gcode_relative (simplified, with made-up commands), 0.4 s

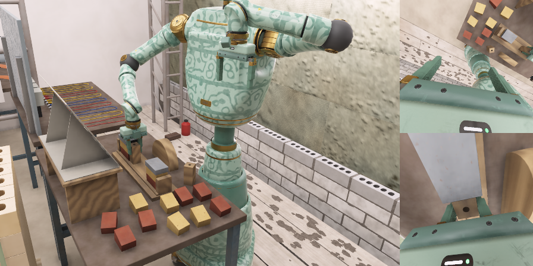R 348 -243 79, 0 1 -100, -97 26 0, 40. L 316 263 504, 1 0 -100, 0 -100 0, 110. Base. Camera 1200 895 800, -69 -60 -41, -67 75 2

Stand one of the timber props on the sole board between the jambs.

T1 G91 G1 X0.5 Y0.0 Z-2.9 A0.0 B0.0 C0.0 S54.9
